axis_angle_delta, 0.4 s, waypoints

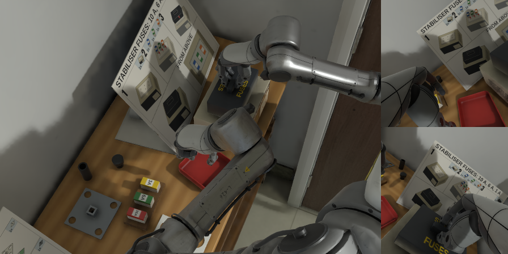R 590 -164 973, 0 0 -100, 93 36 0, 7, tips 17 40 134, 25 63 136, 5 64 135, -11 64 131. L 520 45 942, 0 0 -100, -93 -36 0, 39, tips 12 -13 134, 16 -89 135, 6 -47 80, -11 -43 71. Camera 60 445 2019, 41 -35 -84, -70 -71 -5

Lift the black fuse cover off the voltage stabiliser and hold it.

right position: -1.4 -1.4 5.0; rotation: -0.66 0.60 -0.46 0.2; gripper: 0.0; thumb: 0.7 4.8 -3.2; index: -0.6 -3.6 -1.9; middle: 0.0 -1.6 -0.8; ring: 0.0 -0.7 -0.2
left position: 0.0 -0.6 0.2; gripper: 3.9; thumb: 0.0 0.0 0.0; index: 0.0 0.0 0.0; middle: 0.0 0.0 0.1; ring: 0.0 0.0 -0.1
